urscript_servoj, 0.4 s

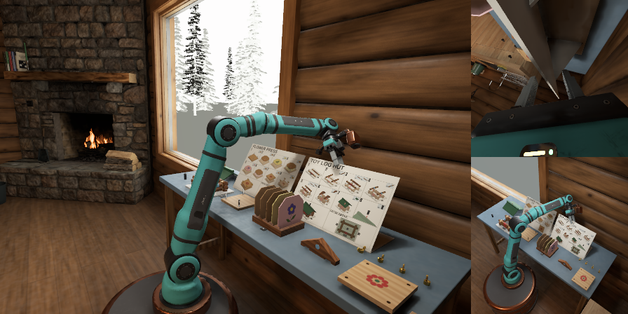R joints 17 13 81 -46 100 64, 668 -352 256, -42 -61 -67, 87 -6 -49, 50. Base. Camera -448 -938 540, 63 74 -21, 76 -64 3
servoj([0.2988, 0.2298, 1.4201, -0.7969, 1.7374, 1.1228])
rq_move(139)
set_base([0.000, 0.000, 0.0000])

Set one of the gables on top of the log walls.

servoj([0.2973, 0.2272, 1.4243, -0.8026, 1.7266, 1.1246])
rq_move(251)
